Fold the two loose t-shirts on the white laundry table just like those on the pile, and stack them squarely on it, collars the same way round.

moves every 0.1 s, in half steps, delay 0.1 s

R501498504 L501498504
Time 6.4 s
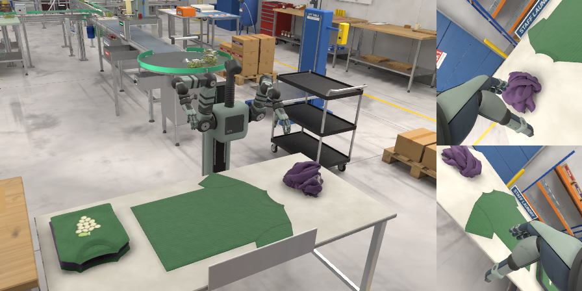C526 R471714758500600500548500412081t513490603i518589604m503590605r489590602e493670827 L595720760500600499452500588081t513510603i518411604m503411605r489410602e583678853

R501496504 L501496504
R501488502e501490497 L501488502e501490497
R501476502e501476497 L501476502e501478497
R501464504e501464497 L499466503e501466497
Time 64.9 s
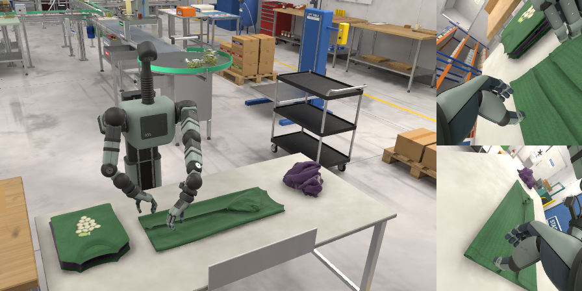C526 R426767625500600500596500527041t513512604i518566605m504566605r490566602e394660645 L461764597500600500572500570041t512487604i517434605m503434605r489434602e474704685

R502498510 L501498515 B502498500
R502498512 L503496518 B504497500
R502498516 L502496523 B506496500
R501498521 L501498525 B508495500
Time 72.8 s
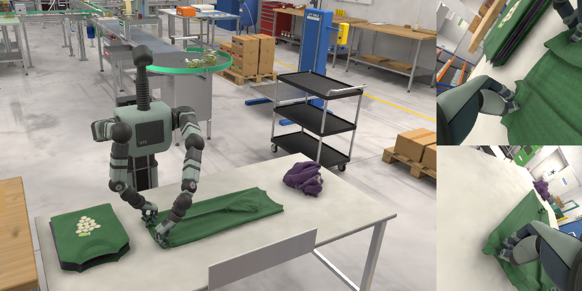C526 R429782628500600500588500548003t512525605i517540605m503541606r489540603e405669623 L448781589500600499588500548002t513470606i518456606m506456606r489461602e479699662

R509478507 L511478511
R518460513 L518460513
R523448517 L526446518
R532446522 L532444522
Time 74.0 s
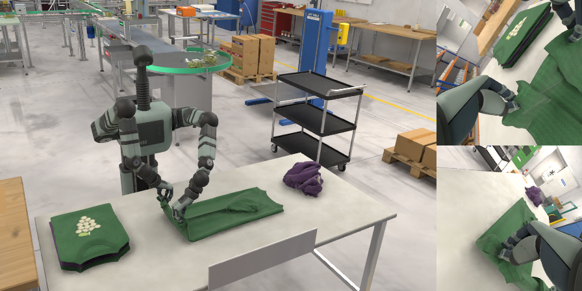C526 R448758638500600500588500548002t512526605i517540605m503541606r489539602e407647639 L466757600500600499588500548002t513470606i518456606m506456606r489461602e495672671

R541460523e489480517 L541458525
R533466520e491484510 L533464520
R523474515e496490508 L523476515
R512486508 L511486507
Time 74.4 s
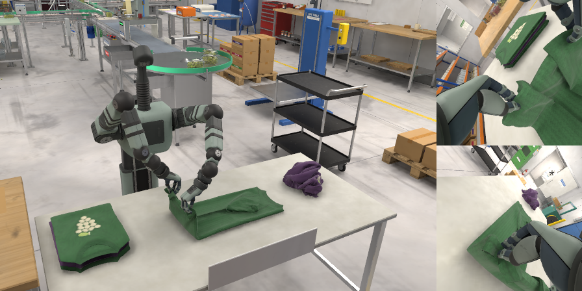C526 R456750643500600500588500548002t512526605i518540605m503541606r489539602e405642644 L475749605500600499588500548002t513470606i518456606m506456606r489461602e500665677

L501496504
hold
hold
hold
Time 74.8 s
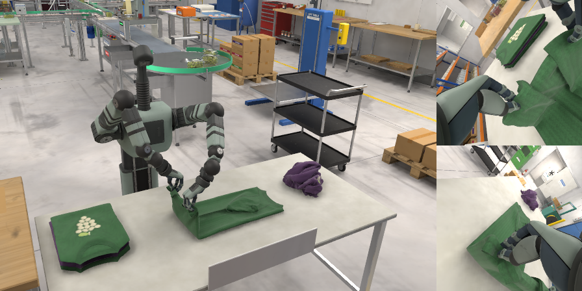C526 R458748644500600500588500548002t512526605i518540605m503541606r489539602e405641645 L476748605500600500588500548002t513470606i518456606m506456606r489461602e501664678

L499498503
hold
R496500500
hold
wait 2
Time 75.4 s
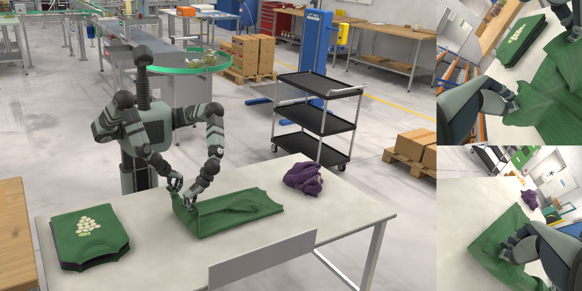C526 R458748643500600500588500548002t512526605i518540605m503541606r489539602e405641645 L477747605500600500588500548002t513470606i518456606m506456606r489461602e501664678

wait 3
B500502500
B500509500
Rm501488494 B500519500
B500530500
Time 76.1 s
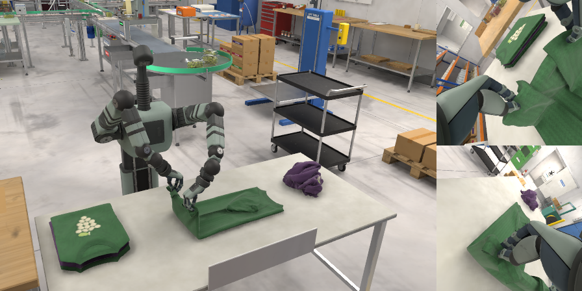C526 R458748644500600500588500548002t512526605i518540605m503541606r489539602e406641645 L477747606500600500588500548002t513470606i518456606m506456606r489461602e502664678

B500539501
B499547501
B499553501
B500558501
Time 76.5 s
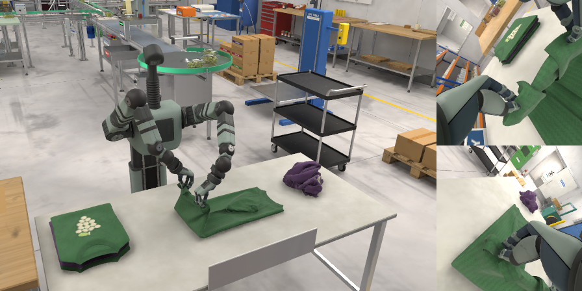C526 R472748652500600500588500548002t512526605i517540605m504541606r489539602e420641653 L491748613500600500588500548002t513470606i518456606m506456606r489461602e516664686

B500562501
B500565500
B499565500
B499564501
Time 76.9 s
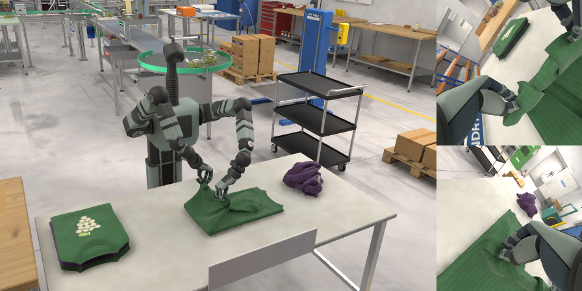C526 R495748664500600500588500548002t512526605i517540605m504541606r489539602e443641665 L514748626500600500588500548002t513470606i518456606m506456606r489461602e538664698

B499562501
B500557501
B500552501
B500544501
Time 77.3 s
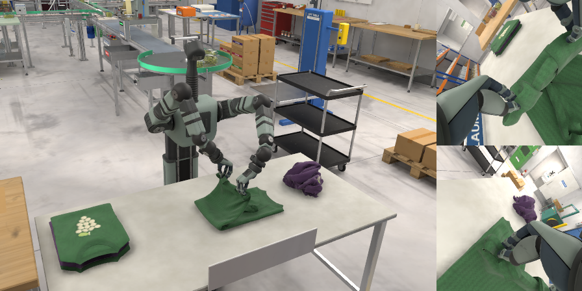C526 R519748677500600500588500548002t512526605i517540605m504541606r489539602e466641678 L538747639500600499588500548002t513470606i518456606m506456606r489461602e561664711

B500536500
B500526500
B500517500
hold
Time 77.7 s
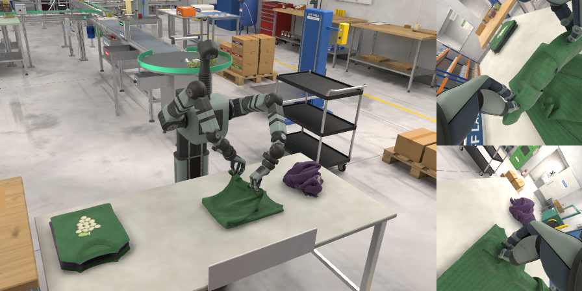C526 R533748685500600500588500548002t512526605i517540605m504541606r489539602e480641686 L552748647500600499588500548002t513470606i518456606m506456606r489461602e575664719

hold
hold
B500501500
hold
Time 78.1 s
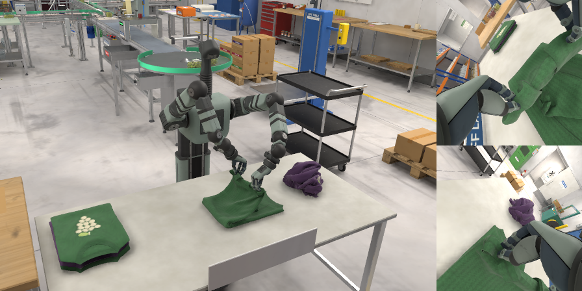C526 R533748685500600500588500548002t512526605i517540605m504541606r489539602e481641686 L553747647500600500588500548002t513470606i518456606m506456606r489461602e577664720

hold
hold
hold
hold
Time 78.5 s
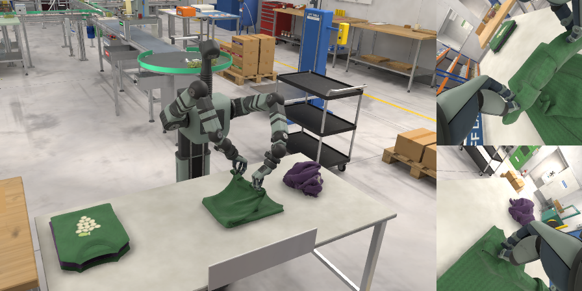C526 R534748686500600500588500548002t512526605i517540605m504541606r489539602e482641687 L554748648500600500588500548002t513470606i518456606m506456606r489461602e577664720

hold
hold
R501500502 L501500504
R508506504 L507506506
